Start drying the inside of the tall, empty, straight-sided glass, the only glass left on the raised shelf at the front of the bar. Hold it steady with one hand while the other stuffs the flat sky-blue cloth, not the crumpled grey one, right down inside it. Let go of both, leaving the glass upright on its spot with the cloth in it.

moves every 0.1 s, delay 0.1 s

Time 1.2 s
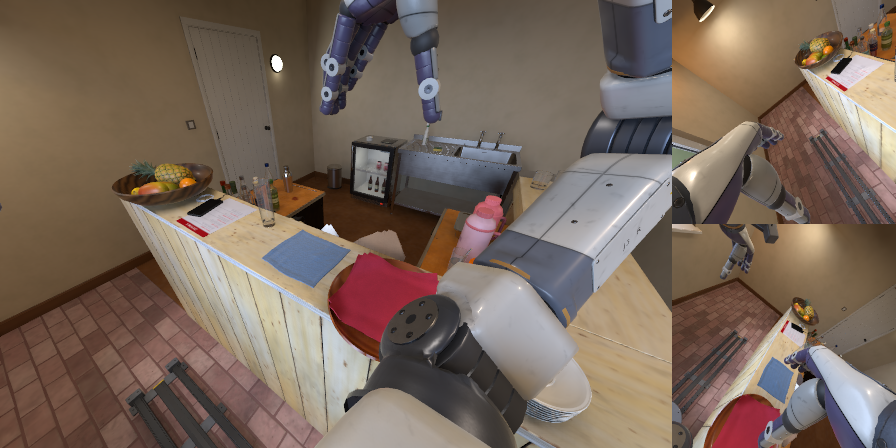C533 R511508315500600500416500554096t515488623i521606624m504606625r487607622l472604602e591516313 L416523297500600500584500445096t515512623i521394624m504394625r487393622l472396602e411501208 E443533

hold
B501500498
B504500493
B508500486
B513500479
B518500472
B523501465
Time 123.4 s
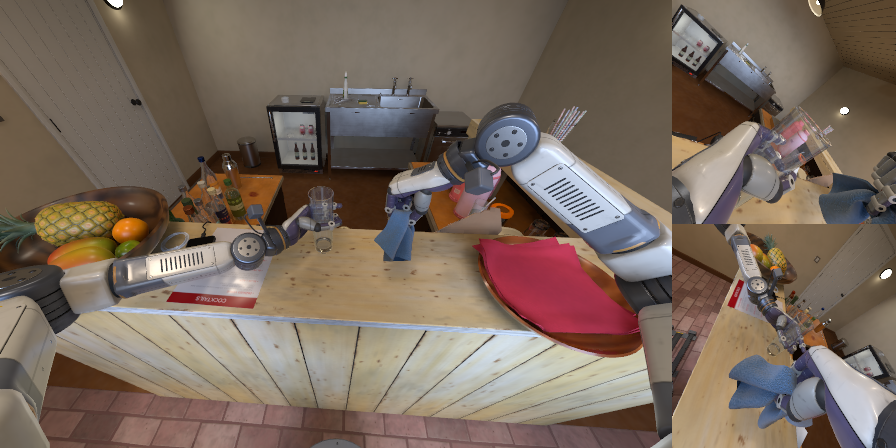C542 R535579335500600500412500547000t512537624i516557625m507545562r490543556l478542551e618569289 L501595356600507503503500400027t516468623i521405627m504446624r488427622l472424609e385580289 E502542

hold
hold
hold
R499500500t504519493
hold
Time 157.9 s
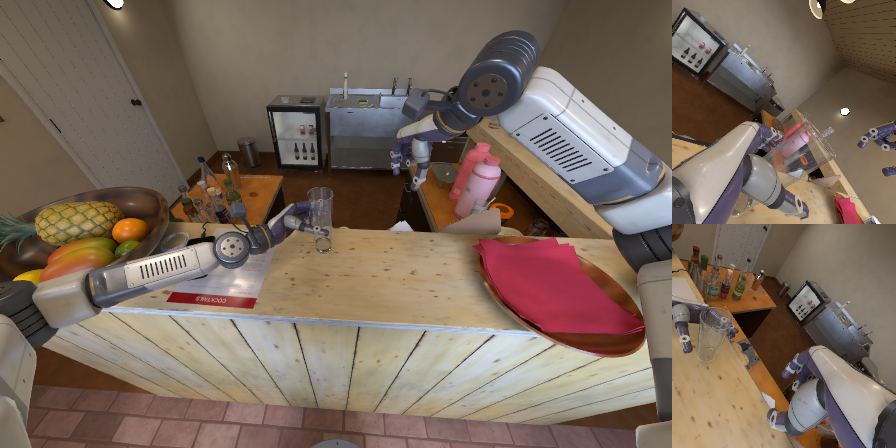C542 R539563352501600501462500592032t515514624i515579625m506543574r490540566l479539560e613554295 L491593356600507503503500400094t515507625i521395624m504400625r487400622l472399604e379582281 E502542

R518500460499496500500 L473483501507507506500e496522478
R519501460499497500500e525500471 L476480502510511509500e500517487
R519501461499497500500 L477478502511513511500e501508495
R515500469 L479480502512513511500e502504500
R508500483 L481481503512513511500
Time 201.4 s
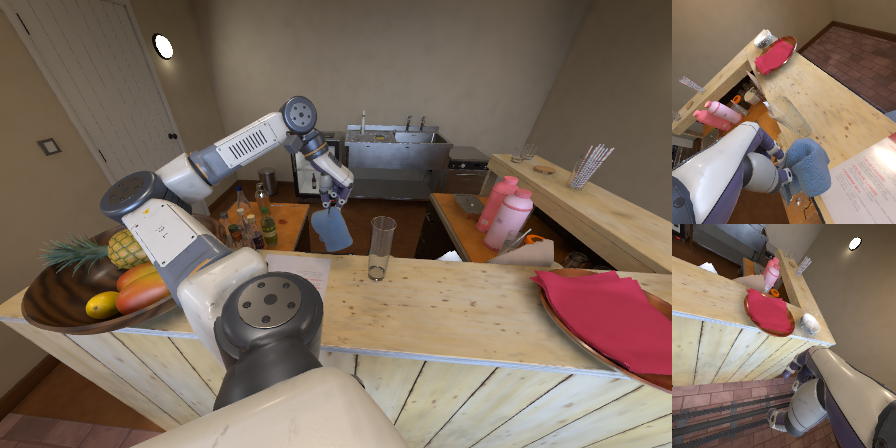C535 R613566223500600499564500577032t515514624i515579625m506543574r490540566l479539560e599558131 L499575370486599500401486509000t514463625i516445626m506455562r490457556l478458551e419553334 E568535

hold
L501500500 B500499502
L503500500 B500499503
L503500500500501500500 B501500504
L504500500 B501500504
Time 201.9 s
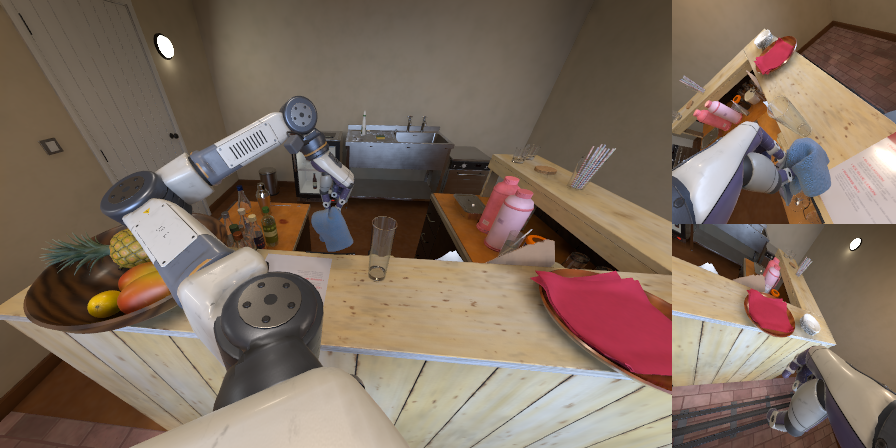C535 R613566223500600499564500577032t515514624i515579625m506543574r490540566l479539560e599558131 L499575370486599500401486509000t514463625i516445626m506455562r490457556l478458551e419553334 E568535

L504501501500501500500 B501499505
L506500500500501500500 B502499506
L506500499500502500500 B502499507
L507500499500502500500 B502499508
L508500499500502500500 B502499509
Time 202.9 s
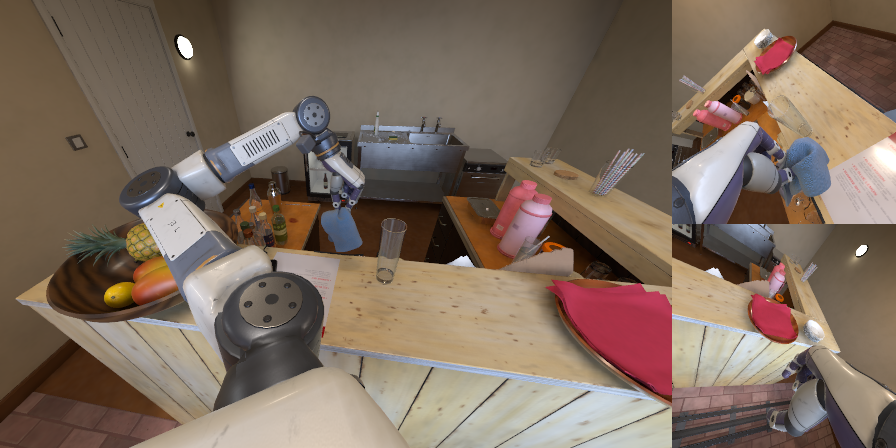C535 R613566223500600499564501577032t515514624i515579625m506543574r490540566l479539560e599558131 L506575369486599501402486515000t514463625i516445626m506455562r490457556l478458551e423552339 E568535

L512500499500503500500 B503498514
L513500499500503500500 B503498515
L513500499500503499500 B504498515
L513500498500504499500 B504498516
L514500498500504500500 B504497517
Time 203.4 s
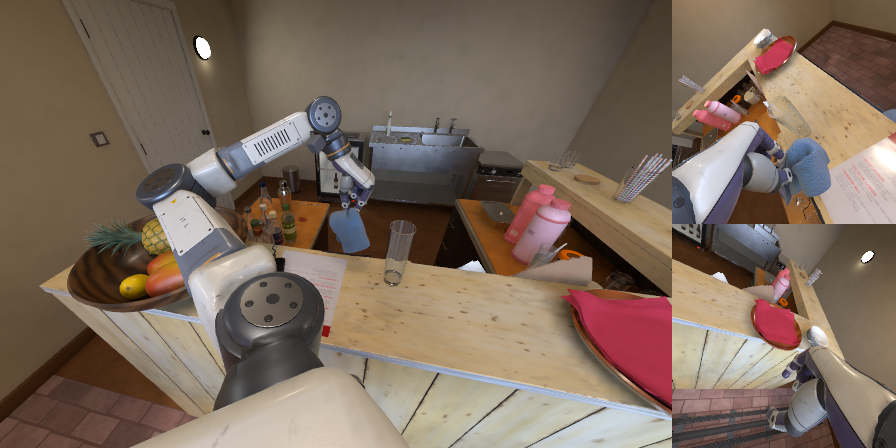C535 R613566223500600499564500577032t515514624i515579625m506543574r490540566l479539560e599558131 L512575368486599502403486520000t514463625i516445626m506455562r490457556l478458551e427552343 E568535

L515500498500504500500 B504497517
L515499497500504500500 B504497518
L516500497500504500500 B504497519
L516500497500504500500 B504497519
L516500498500504500500 B505497519
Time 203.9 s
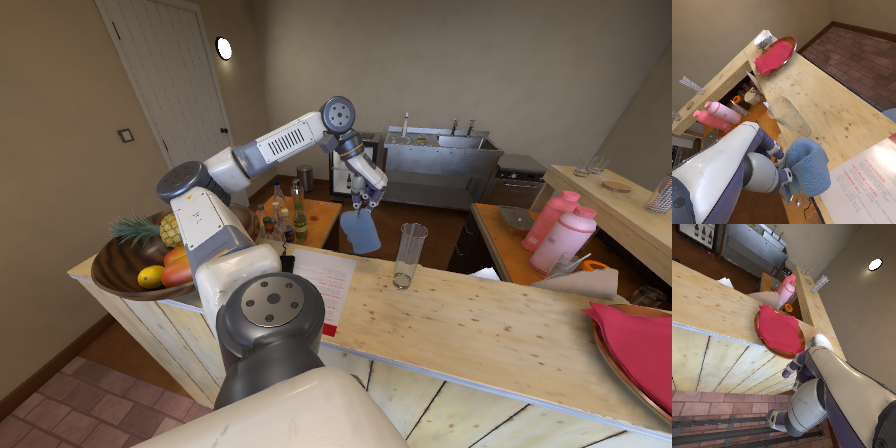C535 R613566223500600499564501577032t515514624i515579625m506543574r490540566l479539560e599558131 L519575367486599503405486527000t514463625i516445626m506455562r490457556l478458551e433553348 E568535

L517500497500505500500 B505496520
L518500496500505500500 B505496521
L518500495500505500500 B505496522
L518500496500504500500 B504496522
L517500496500505500500 B505496523
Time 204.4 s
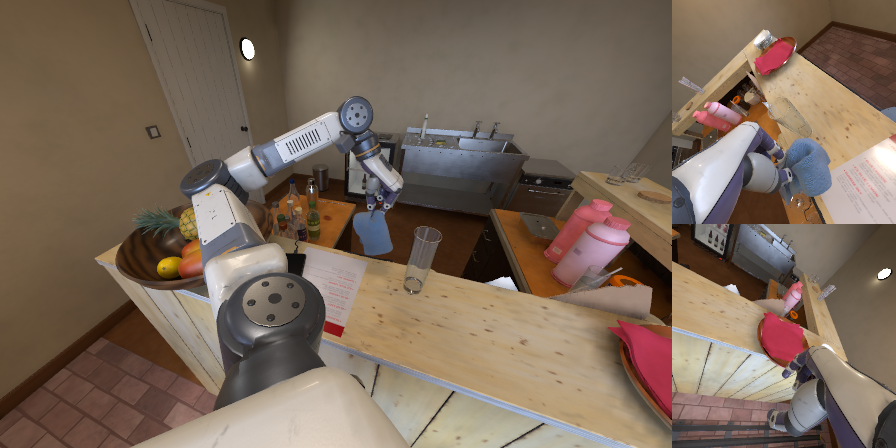C535 R613566223500600499564501577032t515514624i515579625m506543574r490540566l479539560e599558131 L527575366486599504407486534000t514463625i516445626m506455562r490457556l478458551e440554353 E568535

L518500495500505500500 B505496523
L519500495500505500500 B505495523
L520500494500505500500 B505495524
L520500494500505500500 B505495524
L520500494500506500500 B505495525
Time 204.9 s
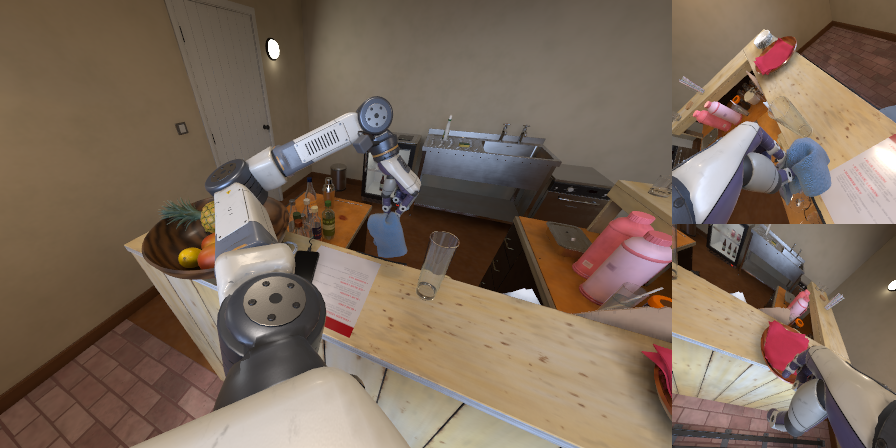C535 R613566223500600499564501577032t515514624i515579625m506543574r490540566l479539560e599558131 L536575363487599505410486542000t514463625i516445626m506455562r490457556l478458551e450555358 E568535

L519500494500506500500 B505494525
L519500494500506499500 B505494525
L520500493500505499500 B505494525
L520500493500505500500 B505494525
L520500492500506500500 B505494526
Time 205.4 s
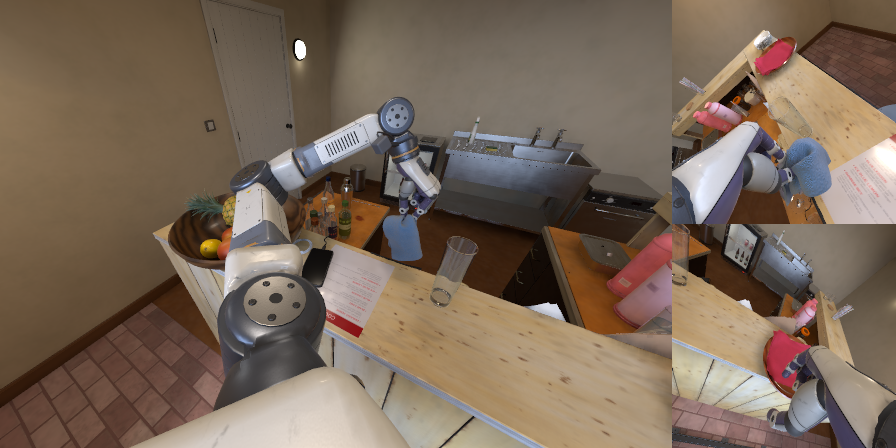C535 R613566223500600499564501577032t515514624i515579625m506543574r490540566l479539560e599558131 L546575360488599506414486550000t514463625i516445626m506455562r490457556l478458551e460557362 E568535

L520500493500506500500 B504494525
L521500493500506500500 B504494526
L520499492500506500500 B505494526
L520499491500505500500 B505493526
L520500491500505500500 B504493526
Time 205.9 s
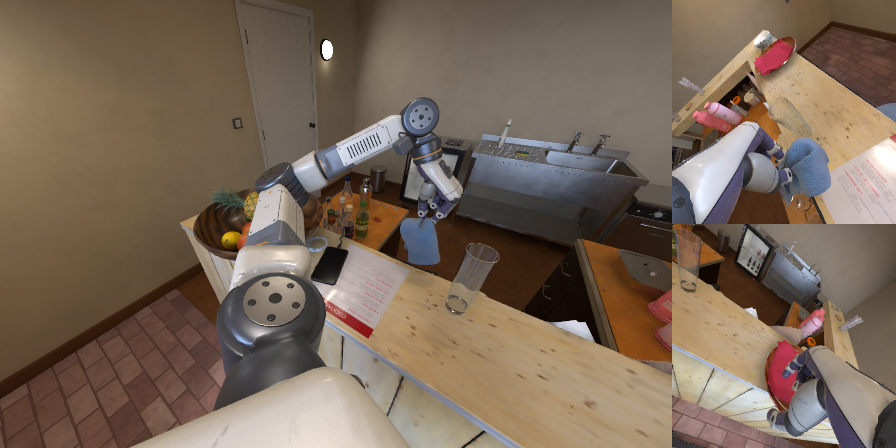C535 R613566223500600499564501577032t515514624i515579625m506543574r490540566l479539560e600558131 L556575357488599507420486558000t514463625i516445626m506455562r490457556l478458551e472560365 E568535

L520500490500506500500 B504493526
L519500490500506500500 B504493526
L519500491500506500500 B504493526
L520500491500506500500 B504494525
L520500491500506500500 B503494525
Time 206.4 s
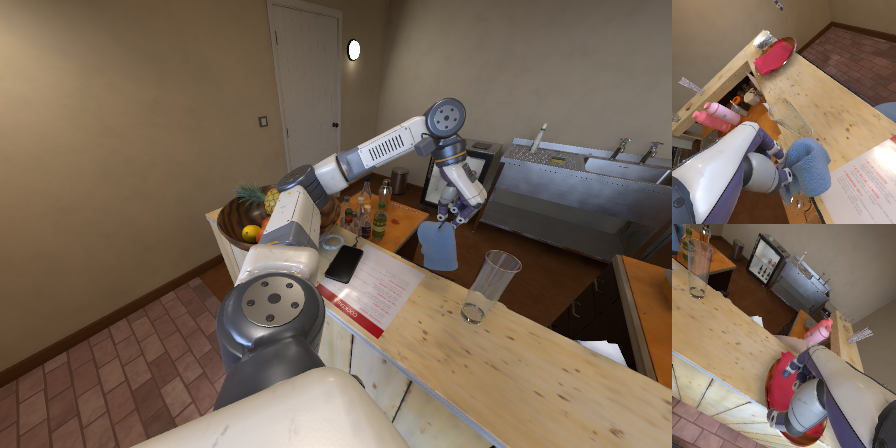C535 R613566223500600499564501577032t515514624i515579625m506543574r490540566l479539560e599558131 L565575352489599508426486566000t514463625i516445626m506455562r490457556l478458551e484561366 E568535

L519500490500505500500 B503493525
L518500489500505500500 B503493526
L518500489500505500500e521499498 B503493525
L518500489500506500500e519496498 B503493524
L518500490500506499500e520498497 B503493524
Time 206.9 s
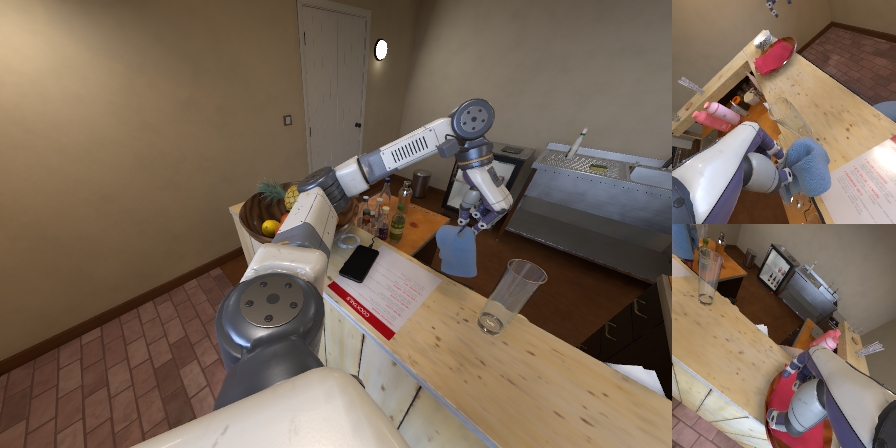C535 R613566223500600499564501577032t515514624i515579625m506543574r490540566l479539560e599558131 L575575348489599509432486572000t514463625i516445626m506455562r490457556l478458551e495562365 E568535

L518500489500505500500e522501496 B503494524
L518500489500505500500e521500496 B502494524
L517500489500505500500 B502493523
L515500489500505500500 B502493522
L516499489500505500500 B502494522
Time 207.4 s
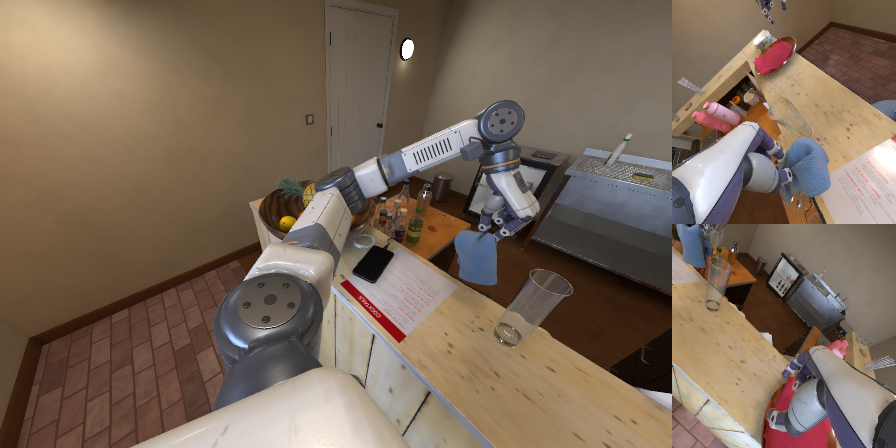C535 R613566223500600499564501577032t515514624i515579625m506543574r490540566l479539560e599558131 L583575342490599510439486578000t514463625i516445626m506455562r490457556l478458551e505561363 E568535

L516500488500505500500 B502494522
L516500490500504500500 B501494521
L515500490500504500500 B501494521
L514500489500505499500 B502495520
L513500489500505499500 B502495519
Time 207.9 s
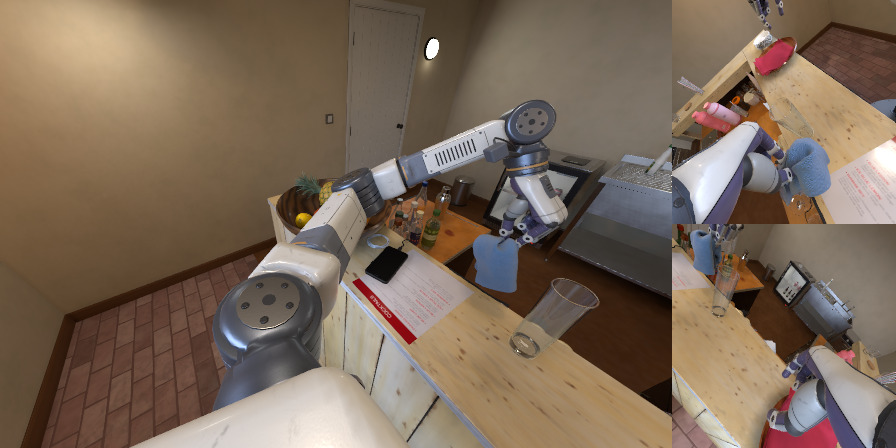C535 R613566223500600499564501577032t515514624i515579625m506543574r490540566l479539560e599558131 L591575337491599511446486583000t514463625i516445626m506455562r490457556l478458551e514560360 E568535

L514500490500504500500 B501495519
L513500490500504500500 B500495518
L512500490500504500500 B501495518
L510500490500504500500 B501495517
L512500491500503500500 B500495516
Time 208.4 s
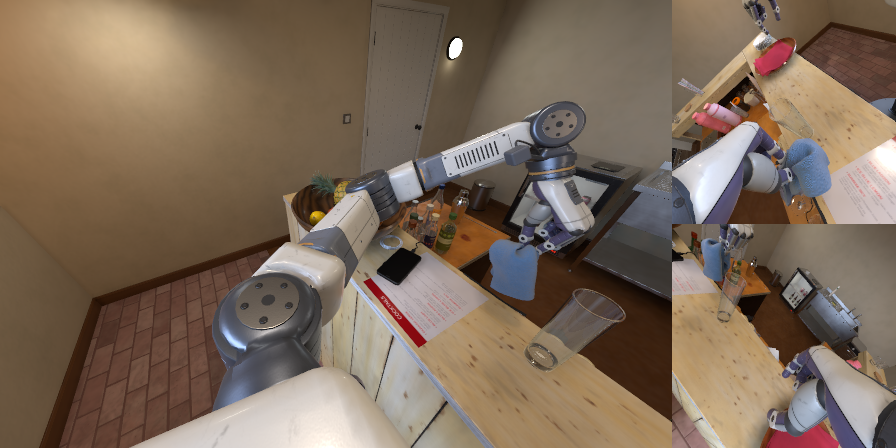C535 R613566223500600499564501577032t515514624i515579625m506543574r490540566l479539560e600558131 L598575332492599512452486587000t514463625i516445626m506455562r490457556l478458551e522560357 E568535

L511500491500503500500 B501496515
L510499490500503500500 B501496515
L510500492500503500500 B500496514
L509500492500503500500 B500496513
L508500492500503500500 B500497512
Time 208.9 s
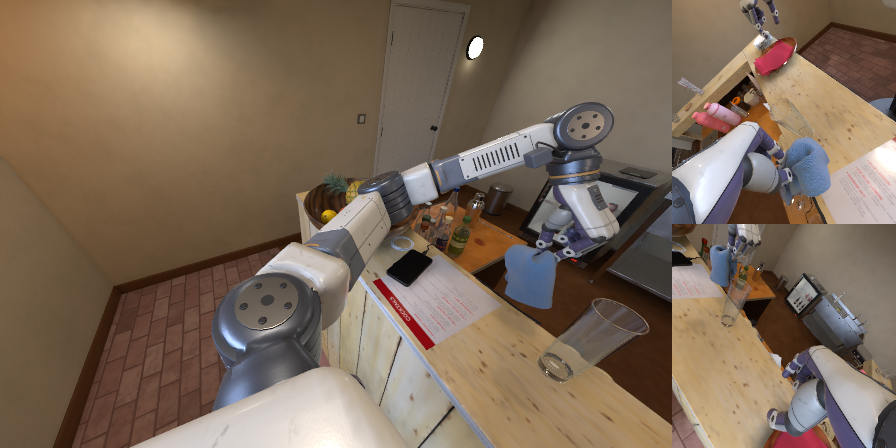C535 R613566223500600499564501577032t515514624i515579625m506543574r490540566l479539560e599558131 L603575328493599512457486589000t514463625i516445626m506455562r490457556l478458551e528559354 E568535

L508500492500503500500 B500497512
L507500493 B501497511
L506500494500502500500 B501497510
L507500494500502500500 B500498509
L505500495500502500500 B499498508
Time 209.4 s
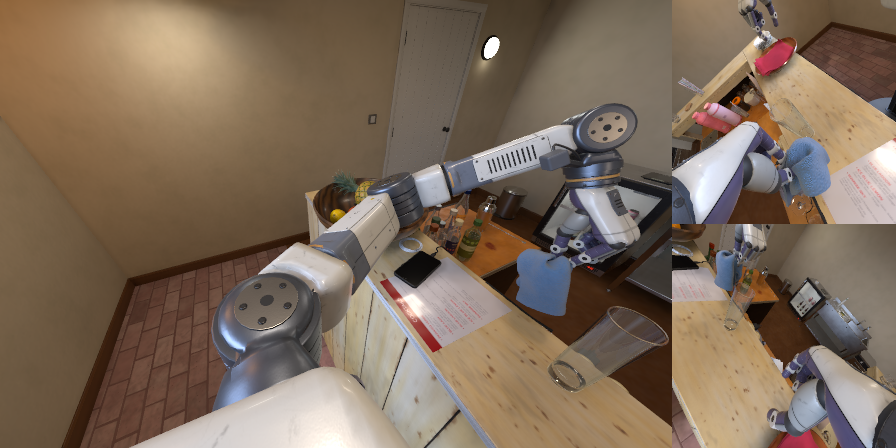C535 R613566223500600499564501577032t515514624i515579625m506543574r490540566l479539560e599558131 L607575324493599512461486591000t514463625i516445626m506455562r490457556l478458551e532559351 E568535

L504499495500502500500 B500498507
L503500495 B501498507
L505500496500501500500 B500499506
L505501498500501500500 B499499505
L502500498 B500499503
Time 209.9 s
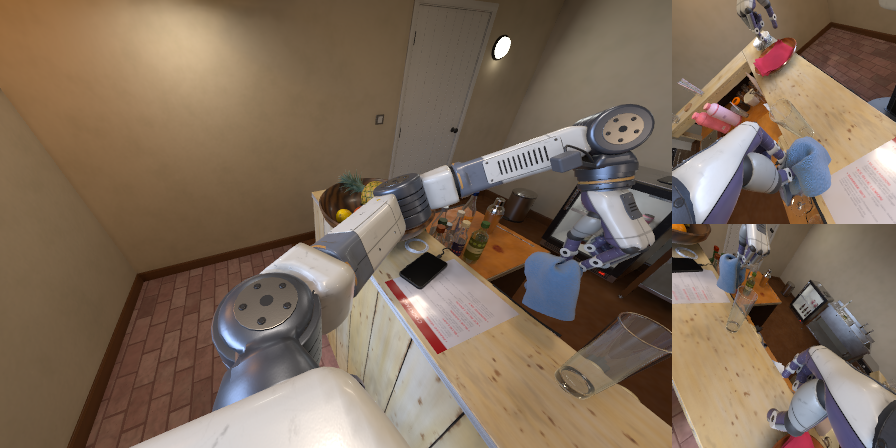C535 R613566223500600499564500577032t515514624i515579625m506543574r490540566l479539560e599558131 L609575322493599513463486592000t514463625i516445626m506455562r490457556l478458551e535559349 E568535

L500499498 B501499503
L501500498
L502500499
hold
hold
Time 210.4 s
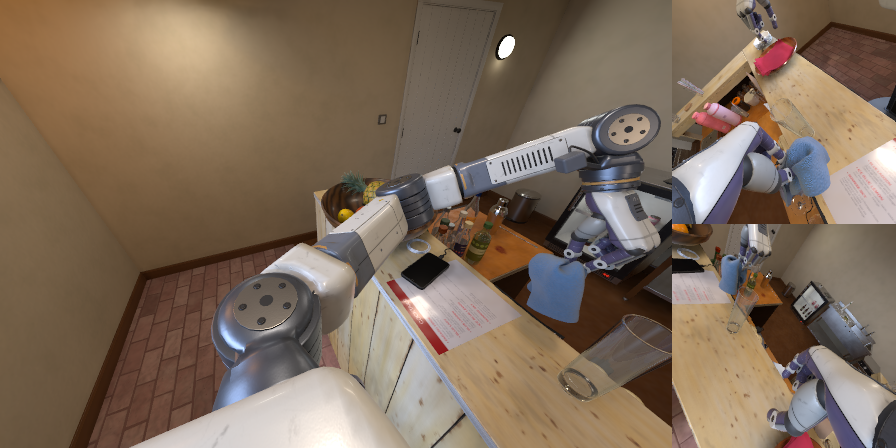C535 R613566223500600499564500577032t515514624i515579625m506543574r490540566l479539560e599558131 L610575321494599513464486592000t514463625i516445626m506455562r490457556l478458551e536558349 E568535

hold
E498500
E486501
E461504
E428508
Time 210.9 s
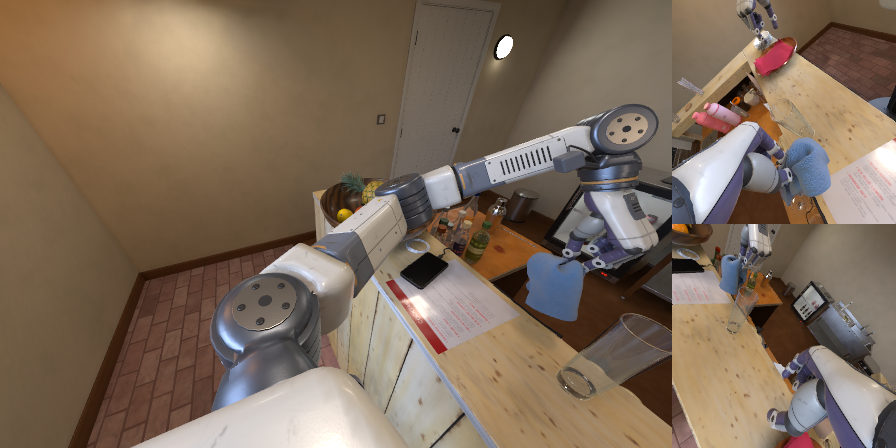C535 R613566224500600499563500578032t515514624i515579625m506543574r490540566l479539560e601558133 L609575322493599513463486592000t514463625i516445626m506455562r490457556l478458551e535558349 E567535

E395511
E369514
E355515
E353516
E364515
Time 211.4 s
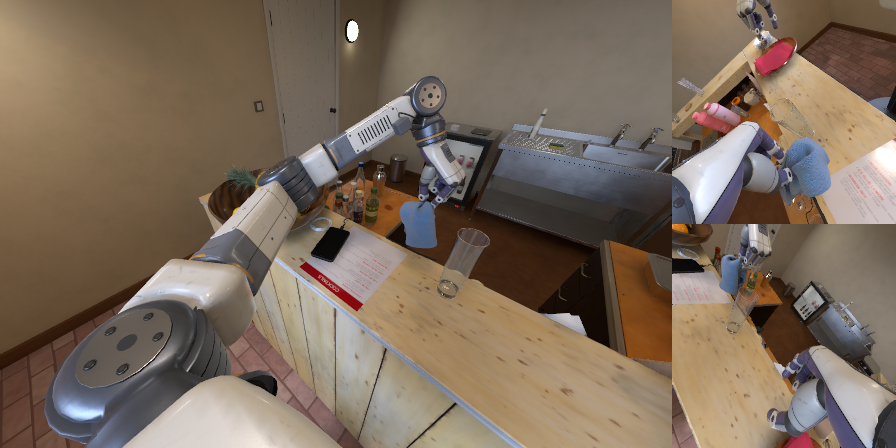C538 R598565282500600499514500599032t515514624i515579625m506543574r490540566l479539560e635557197 L544573364488599507421486560000t514463625i516445626m506455562r490457556l478458551e467557349 E536538

E385512
E417509
E452505
hold
hold
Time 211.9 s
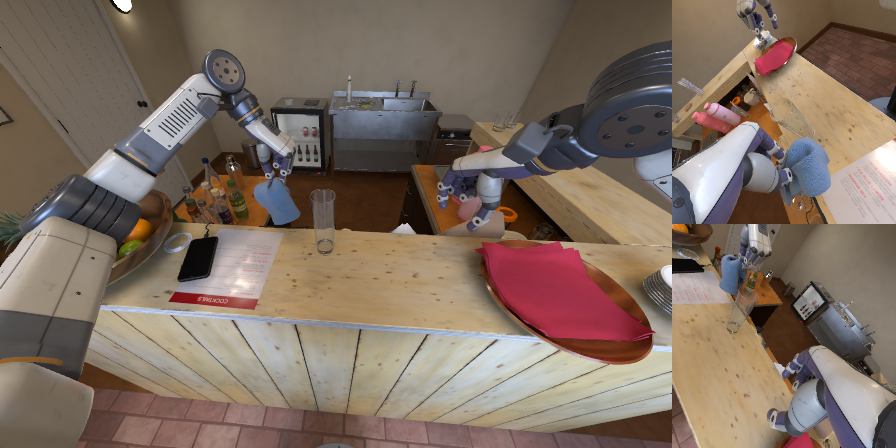C542 R552563326501600500458500591032t515514624i515579625m506543574r490540566l479539560e629555275 L463572366486599500401486507000t514463625i516445626m506455562r490457556l478458551e406556311 E504542

hold
hold
hold
hold
L499501481504501498500
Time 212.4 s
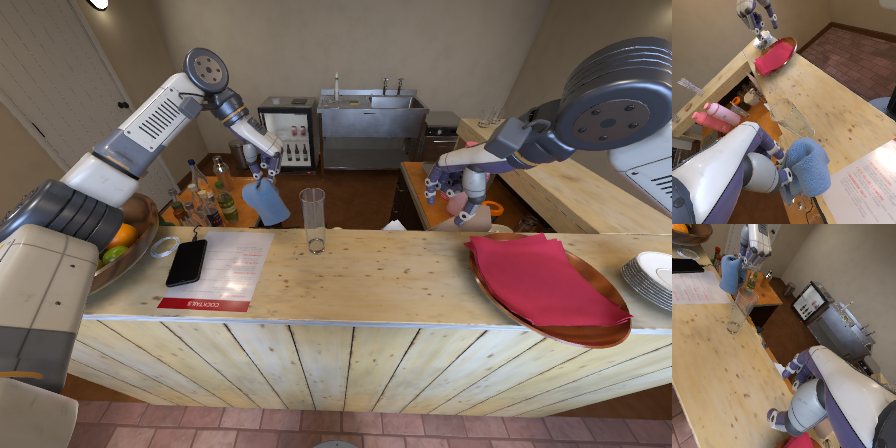C542 R550563328501600500456500590032t515514624i515579625m506543574r490540566l479539560e628555279 L459572365486599499401486504000t514463625i516445626m506455562r490457556l478458551e404556308 E502542

L497502461509503497500
L494502448512503496500
L494502446512503496500
L498502448511503495500
L504504452511504495500e467507466
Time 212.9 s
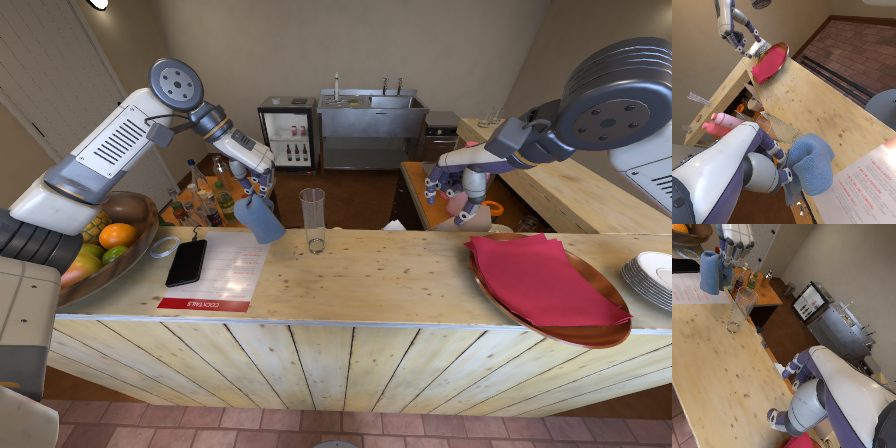C542 R550563328501600500456500590032t515514624i515579625m506543574r490540566l479539560e628555279 L458573349490599513401489506000t514463625i516445626m506455562r490457556l478458551e389561298 E502542

L513505459511504496500
L522506464510503496500
L532507470510503496500
L538507475510503496500
L543508479510503496500
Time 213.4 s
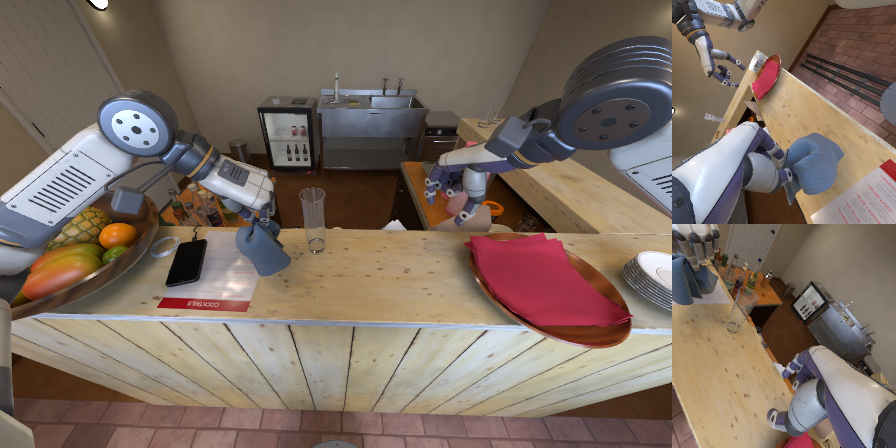C542 R550563328501600500456500590032t515514624i515579625m506543574r490540566l479539560e628555279 L465575330498595532401494510000t514463625i516445627m506455562r490457556l478458551e379564287 E502542

L544508481509503496500
L545509484508503496500
L544510487507502497500
L544510492506502497500
L544510495505501498500
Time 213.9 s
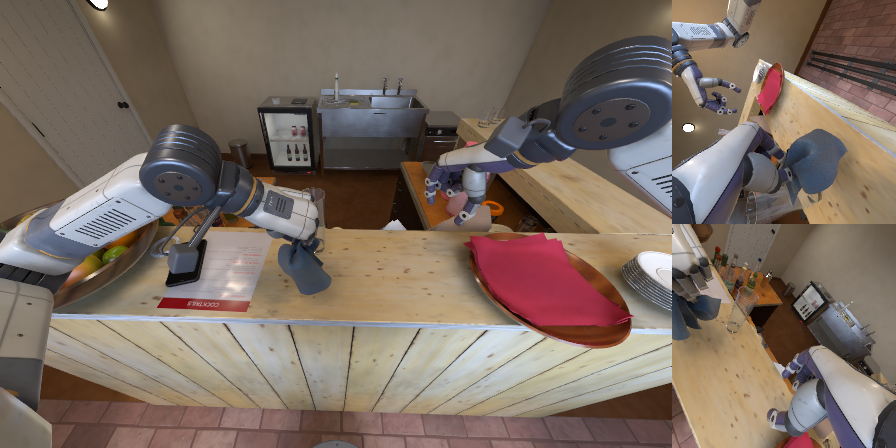C542 R550563328501600500456501590032t515514624i515579625m506543574r490540566l479539560e628555279 L487579322504589546401498514000t514462625i516445627m506455562r490457556l478458551e388568296 E502542

L543511498504501498500
L543511499503501499500
L543511500503501498500
L542511500503501498500
L538513501503501499500
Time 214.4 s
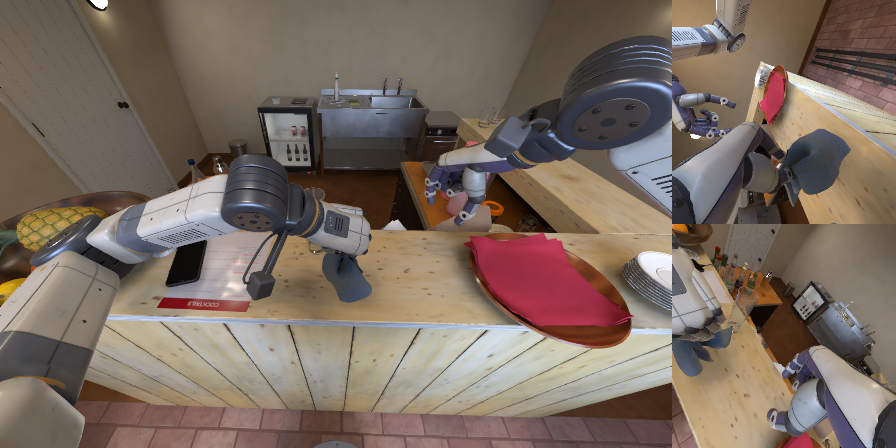C542 R550563328501600500456501590032t515514624i515579625m506543574r490540566l479539560e628555279 L508584321507586551401499516000t514462625i516445627m506455562r490457556l478458551e406571308 E502542

L534514501502501499500
L528516502
L524517503501500499500
L520518505
L517518506
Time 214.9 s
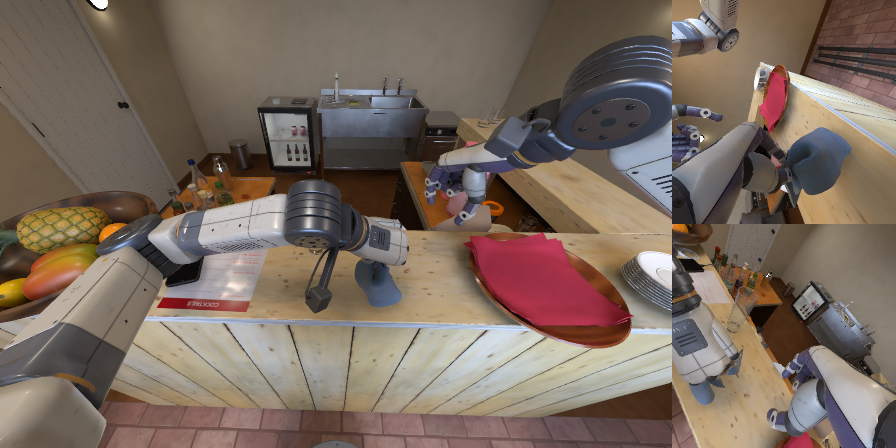C542 R550563328501600500456501590032t515514624i515579625m506543574r490540566l479539560e628555279 L524591322509584553401500516000t514462625i516445627m506455562r490457556l478458551e420576313 E502542

L513518508
L510516510
L507514513
L504513514e499503499
L503513515
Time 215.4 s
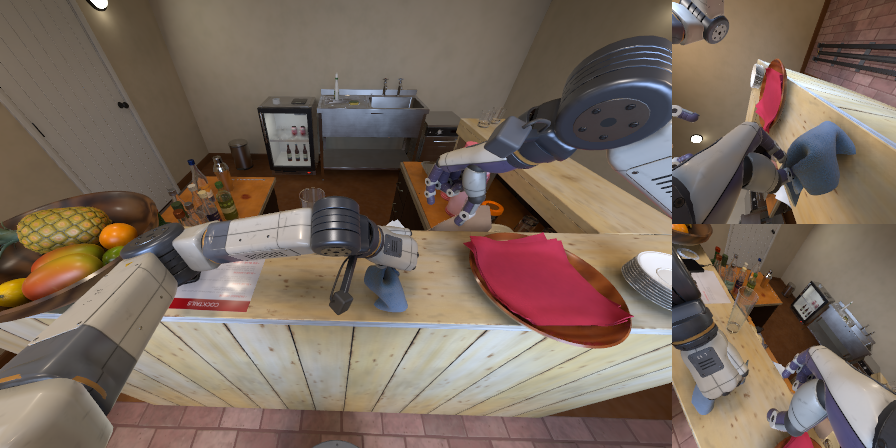C542 R550563328501600500456500590032t515514624i515579625m506543574r490540566l479539560e628555279 L531600326509584554401500516000t514462625i516445627m506455562r490457556l478458551e425580313 E502542

L502513515
L502513515
L502512514
L502512514
L502512512
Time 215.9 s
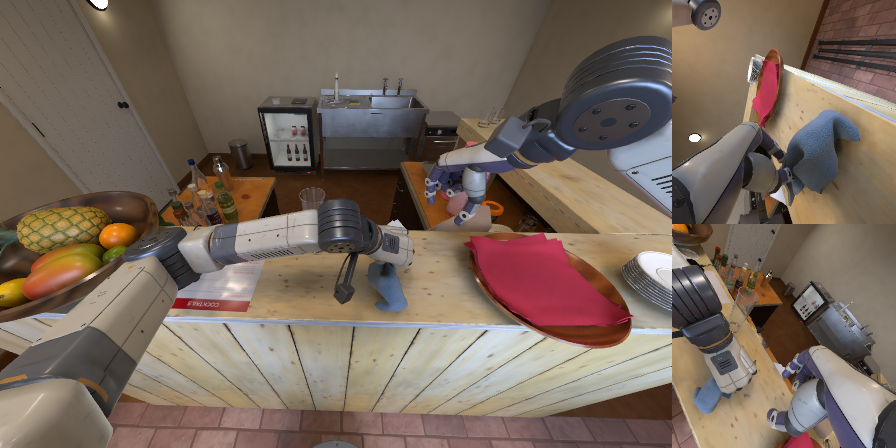C542 R550563328501600500456500590032t515514624i515579625m506543574r490540566l479539560e628555279 L532606333509584554401500516000t514462625i516445627m506455562r490457556l478458551e425582313 E502542

L502512511
L502513509
L501513509
L501513508
L501512508
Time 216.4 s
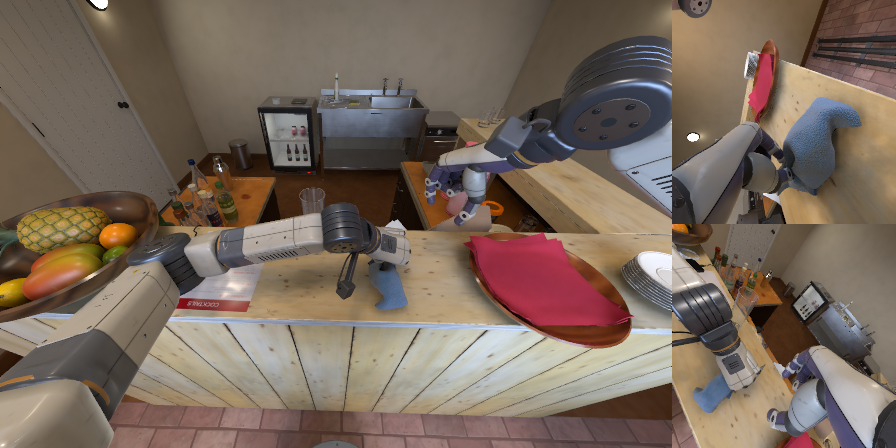C542 R550563328501600500456500590032t515514624i515579625m506543574r490540566l479539560e628555279 L533612339509584554401500516000t514462625i516445627m506455562r490457556l478458551e425585312 E502542

L502512508
L501508506
hold
hold
hold
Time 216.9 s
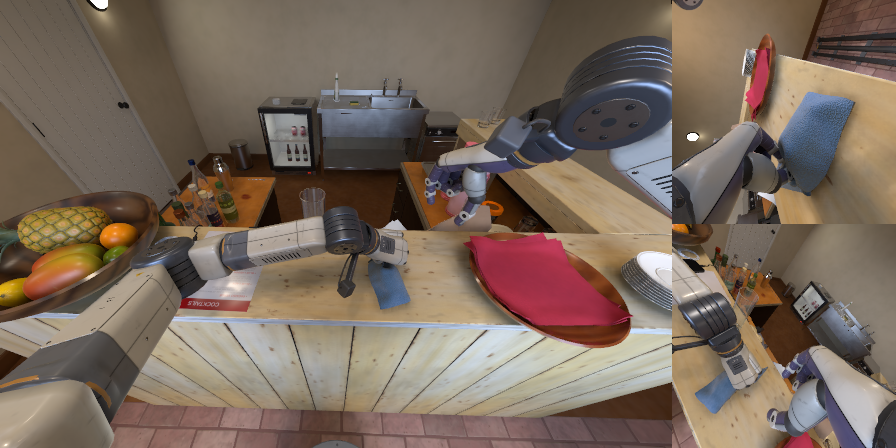C542 R550563328501600500456500590032t515514624i515579625m506543574r490540566l479539560e628555279 L533616342509584554401500516000t514462625i516445627m506455562r490457556l478458551e426587312 E502542

L500501501
hold
hold
hold
hold
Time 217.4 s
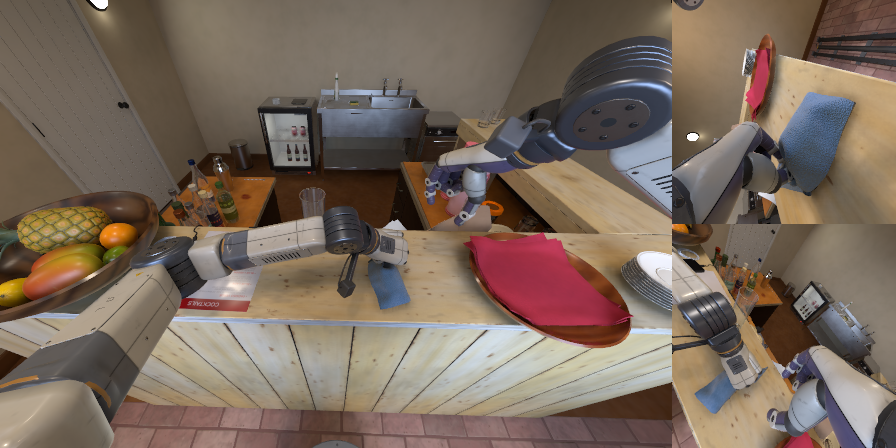C542 R550563328501600500456500590032t515514624i515579625m506543574r490540566l479539560e628555279 L533615341509584554401500516000t514462625i516445627m506455562r490457556l478458551e426586312 E502542

Lt504470486i506531485m500500501l500500501
Lt502489495i502511495m500501505r500500503
L500503502t501512499i499487499m500502508r501504506l501501504
Lt501520500i499479500m500500506r501504507l501502505
L500502501t501522500i499478499m500500503r500502507
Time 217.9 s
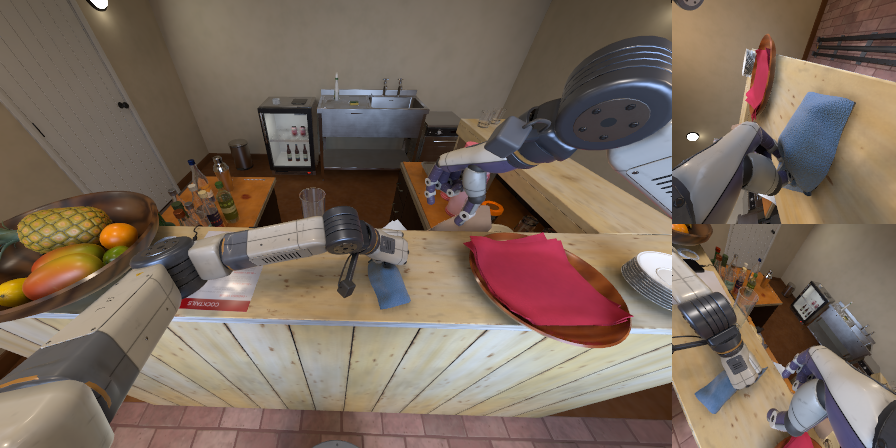C542 R550563328501600500456500590032t515514624i515579625m506543574r490540566l479539560e628555279 L533615342509584554401500516000t514464624i516443626m506456567r490458559l478458552e426586311 E502542

Lt500519499i499481498m500500502
Lt501512499m500500502r500500502l500500502
Lt501507499i500499500m500500504r500500501
Lt500499500l500501503
Lt501486500i501510501m500500501r500499499l501501501
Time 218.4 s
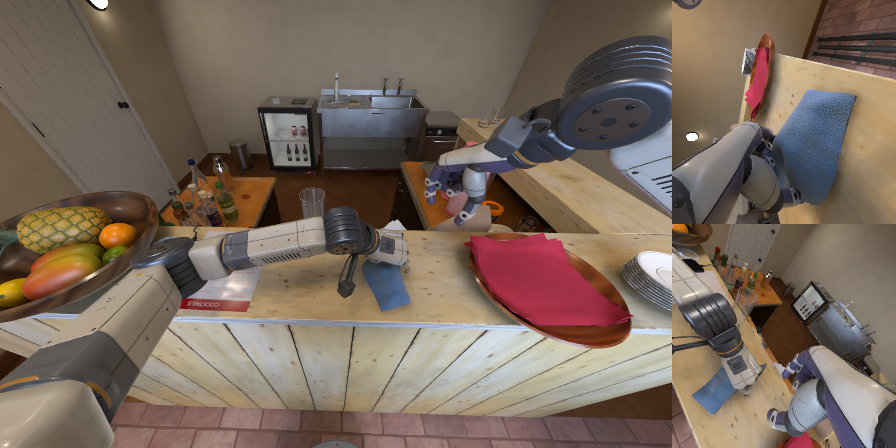C542 R550563328501600500456500590032t515514624i515579625m506543574r490540566l479539560e628555279 L533616342509584554401500516036t515488624i515418624m506456571r490460566l478460557e426587311 E502542

L500499500t500494501i500504500m500500501r500499500l500501501
Lt500491500i500508499m500500499r500500499
Lt501485497i501515497m500500497r500500497l500500498
L500499500t501485497l501499497
Lt501492499i501507499m500500497r500500497
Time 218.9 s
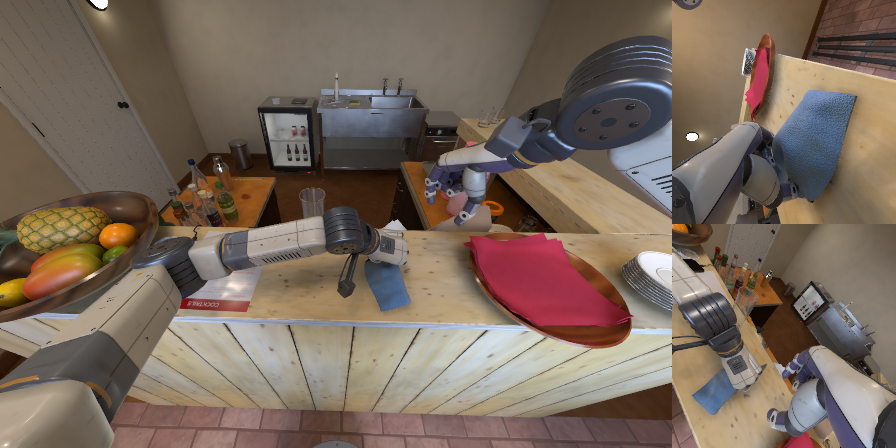C542 R550563328501600500456500590032t515514624i515579625m506543574r490540566l479539560e628555279 L533616342509584554401500516018t515477624i516430624m506456573r490460565l478461559e426586311 E502542

Lt500499501i500500501m500500497r500500497l501499498
Lt499502501i499498501m500500497l500500498
L500499500t499502501i499498501m500500497r500500497l500500498
Lr500499499l500499499
L500499500t500502501m500500501
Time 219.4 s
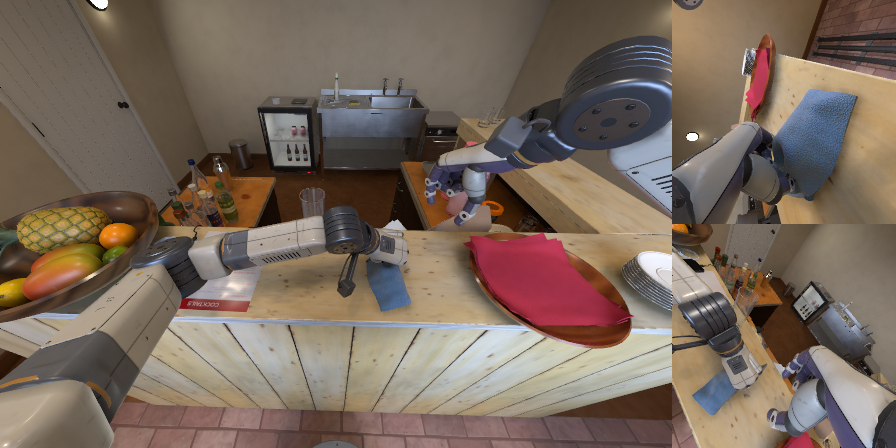C542 R550563328501600500456500590032t515514624i515579625m506543574r490540566l479539560e628555279 L533615342509584554401500516009t515470623i516436624m506456568r490460560l479460555e426586311 E502542

L499493498t500502501i500498501r499499501l500500501
L498483495t500505501i500494501m500500502r500500502l500500502
L496474492t500509501i499490501m500500502r500502503
L496471490t500510500i499490500m500500502r500502504l500500502
L493471489499500499500t500508500m500500505
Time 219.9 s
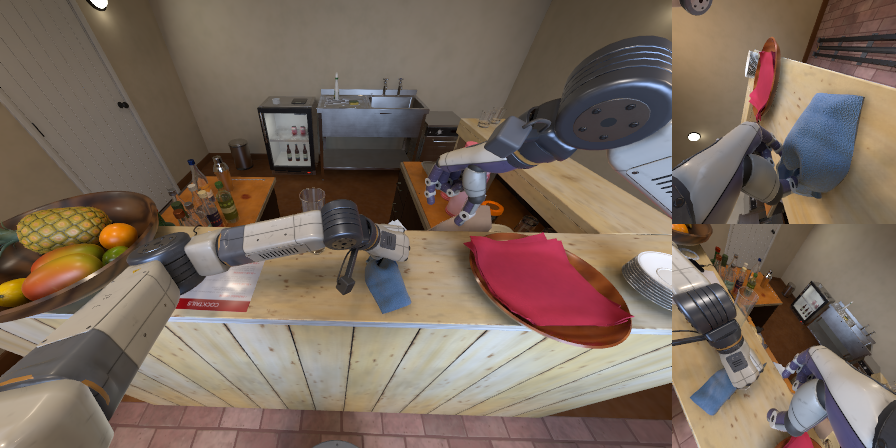C542 R550563328501600500456500590032t515514624i515579625m506543574r490540566l479539560e628555279 L533610340509584554401500516018t515476625i515429625m506456569r490460562l478459556e425584312 E502542

L489473489497498498500r500500502l500500502
L483476488494497495500t500504500i500497500
L477478487491495492500r500499501
L471481486489493490500t500505500i500496500r500499501l501501502
L467482485487492489500
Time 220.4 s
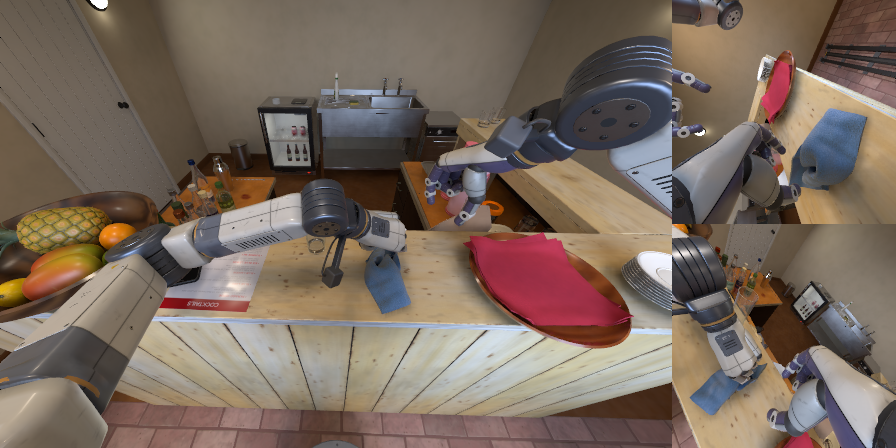C542 R550563328500600500456500590032t515514624i515579625m506543574r490540566l479539560e628555279 L526597334513587548401507512031t515485625i515421625m506456574r490461565l478459558e419580311 E502542

L466483485486492488500t500505500i500495500l500501501
L466484485486492488500
L466485486486492488500t500504500i500495500
L466485485486492488500
L466485486486491489500t500504500i500496500
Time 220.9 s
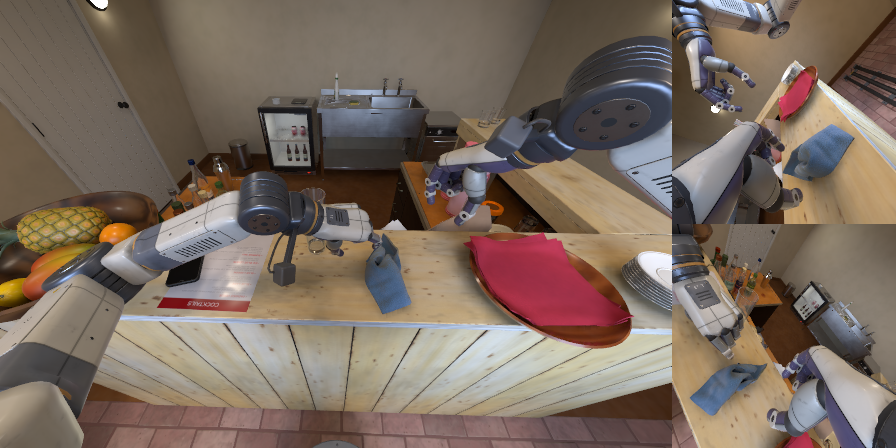C542 R550563328500600500456500590032t515514624i515579625m506543574r490540566l479539560e628555279 L510589326525592531404528495040t515491625i515415625m506456574r490460566l478461560e400582301 E502542

L466486488486491489500
L467487492486492488500t500504500i500497500
L468489496486492488500e465496464
L470492501486492488500t500504500i500497500e469493465
L471494505486492488500e474495466
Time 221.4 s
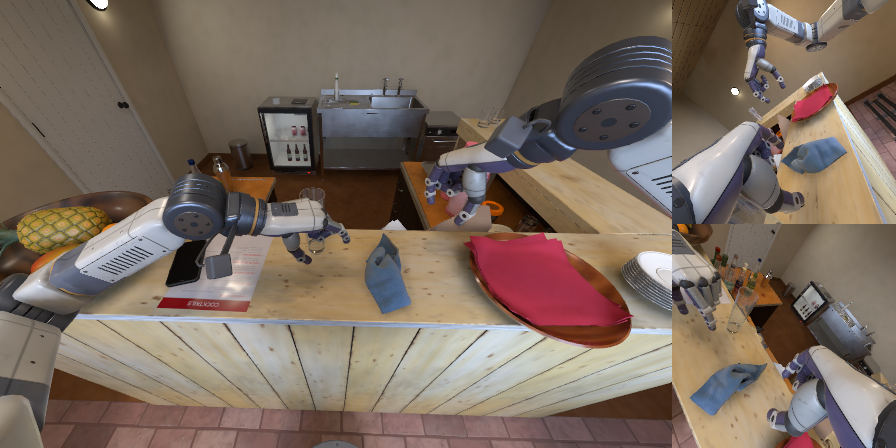C542 R550563328500600500456500590032t515514624i515579625m506543574r490540566l479539560e628555279 L495582320541590514414543473048t515496625i515410625m506456574r490460566l478461560e383582285 E502542

L472496509486492488500t500503500i500496500e477497467
L472496510487492488500
L472497511487491488500t500503500i500497500
L472496511486491488500
L472497510486492488500t500503500i500497500
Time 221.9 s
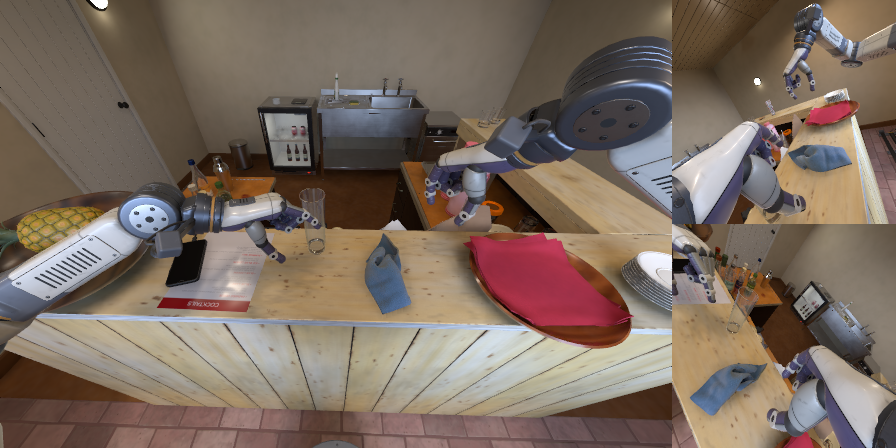C542 R550563328501600500456500590032t515514624i515579625m506543574r490540566l479539560e628555279 L481579323557582502429551451054t515500625i514406625m506456574r490460566l478461560e371580269 E502542

L472497510486492488500
L472497510486492488500t500503500i500497500
L473496510487492488500
L473497510487492488500t500503500i500497500
L473497509486491487500i501498500
